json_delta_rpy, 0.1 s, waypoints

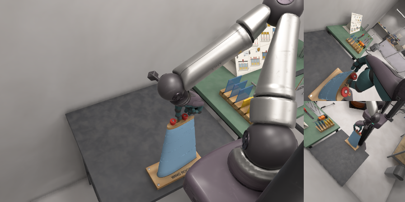R 361 11 370, 0 0 -100, 24 -97 0, 30, tips 16 24 124, 24 69 125, 7 69 125, -10 40 66, -21 40 59. Base. Camera -103 432 1041, 60 -37 -71, -48 -88 4

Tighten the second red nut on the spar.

{"arm": {"position": {"x": -1.1, "y": -0.7, "z": 0.0}, "rotation": {"roll": -0.1, "pitch": 0.2, "yaw": 58.5}, "thumb": {"thumb_x": 0.0, "thumb_y": -0.8, "thumb_z": 0.1}, "index": {"index_x": -0.2, "index_y": 0.1, "index_z": -0.3}, "middle": {"middle_x": 0.0, "middle_y": -0.2, "middle_z": -0.1}, "ring": {"ring_x": -0.1, "ring_y": 0.7, "ring_z": -0.4}, "little": {"little_x": 0.2, "little_y": 0.0, "little_z": 0.1}}, "base": {"forward": 0.3, "left": 0.0, "turn_left": 0.0}}
